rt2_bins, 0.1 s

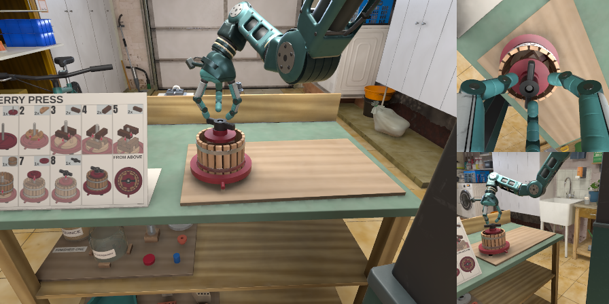R 509 159 205, 6 2 -100, 31 -95 -1, 52, tips 0 -34 152, 30 17 152, -30 17 152. Base. Camera -198 272 458, 86 -17 -47, -20 -98 0

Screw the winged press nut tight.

0 126 127 127 127 130 137 165 128 128 128 128 128 128 128 128 128 128 128 128
